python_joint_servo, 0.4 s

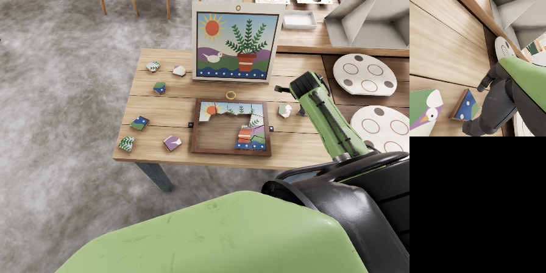R joints 0 42 92 -83 50, 411 -526 37, -25 -22 -94, 60 -80 3, 39, tips 15 10 125, 15 83 125, 7 43 74, -10 40 66. Torso joints 746. Base. Head -17 64. Camera 109 -19 680, 42 -13 -90, -30 -95 0
arm.servo_j([0.009, 0.726, 1.606, -1.453, 0.876])
arm.gripper.move(0.039)
arm.move_thumb(0.015, 0.010, 0.125)
arm.move_index(0.015, 0.083, 0.125)
arm.move_middle(0.007, 0.043, 0.074)
arm.move_ring(-0.010, 0.040, 0.066)
torso.move(0.746)
base.move(0.000, 0.000, 0.000)
head.move(-0.302, 1.121)

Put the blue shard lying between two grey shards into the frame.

arm.servo_j([-0.001, 0.711, 1.550, -1.386, 0.886])
arm.gripper.move(0.031)
arm.move_thumb(0.015, 0.015, 0.125)
arm.move_index(0.015, 0.077, 0.125)
arm.move_middle(0.007, 0.043, 0.073)
head.move(-0.303, 1.121)
